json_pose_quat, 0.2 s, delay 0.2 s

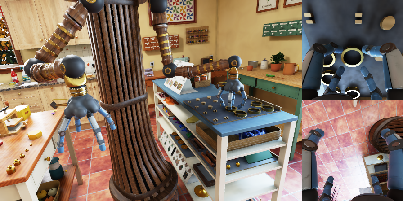R 376 -508 154, 0 0 -100, 0 100 0, 195, tips 0 -110 179, 109 0 179, 0 109 179, -109 0 179. L 553 385 44, -1 0 -100, -96 -28 1, 78, tips 0 49 179, 49 0 179, 0 -49 179, -49 0 179. Base. Camera 1030 -733 505, -71 62 -33, 68 73 -9
{"right": {"position": [0.376, -0.508, 0.154], "rotation": [0.001, 0.000, -1.000, -0.001], "gripper": 0.195, "thumb": [0.000, -0.110, 0.179], "index": [0.109, 0.000, 0.179], "middle": [0.000, 0.109, 0.179], "ring": [-0.109, 0.000, 0.179]}, "left": {"position": [0.553, 0.385, 0.044], "rotation": [0.003, 0.800, -0.600, -0.002], "gripper": 0.078, "thumb": [0.000, 0.049, 0.179], "index": [0.049, 0.000, 0.179], "middle": [0.000, -0.049, 0.179], "ring": [-0.049, 0.000, 0.179]}, "base": [0.000, 0.000, 0.000]}

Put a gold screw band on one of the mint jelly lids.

{"right": {"rotation": [0.001, 0.000, -1.000, 0.000]}, "left": {"position": [0.553, 0.385, 0.028], "rotation": [0.001, 0.800, -0.601, -0.001]}}
